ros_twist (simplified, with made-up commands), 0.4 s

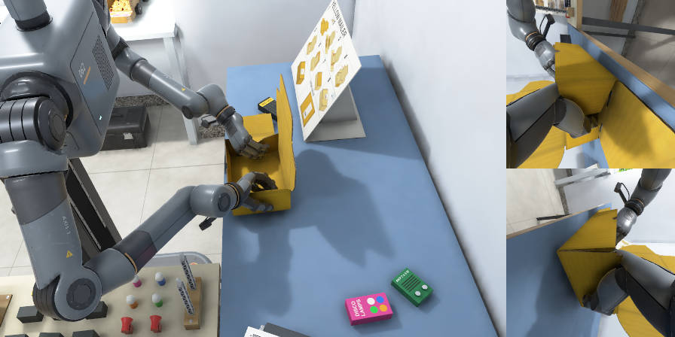R 463 -64 39, 71 1 -70, -3 100 -1, 31, tips 13 26 122, 26 74 125, 6 73 124, -15 71 121. L 457 143 23, 75 0 -66, -2 100 -2, 0, tips 17 -40 122, 24 -55 124, 6 -51 125, -13 -49 120. Base. Camera 458 -790 932, -2 69 -72, 100 -5 -8

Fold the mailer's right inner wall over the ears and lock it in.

right_twist: {linear: {x: 0.006, y: 0.000, z: -0.010}, angular: {x: 0.01, y: -0.04, z: 0.01}}
right_gripper: {position: 0.016}
right_thumb: {thumb_x: 0.003, thumb_y: -0.024, thumb_z: 0.015}
right_index: {index_x: 0.003, index_y: 0.021, index_z: 0.008}
right_middle: {middle_x: -0.002, middle_y: 0.003, middle_z: 0.000}
right_ring: {ring_x: 0.000, ring_y: 0.000, ring_z: 0.000}
left_twist: {linear: {x: 0.000, y: 0.000, z: 0.000}, angular: {x: 0.00, y: 0.00, z: 0.00}}
left_gripper: {position: 0.000}
left_thumb: {thumb_x: 0.000, thumb_y: 0.000, thumb_z: 0.000}
left_index: {index_x: 0.000, index_y: 0.000, index_z: 0.000}
left_middle: {middle_x: 0.000, middle_y: 0.000, middle_z: 0.000}
left_ring: {ring_x: 0.000, ring_y: 0.000, ring_z: 0.000}
cmd_vel: {linear: {x: 0.000, y: 0.000}, angular: {z: -0.002}}
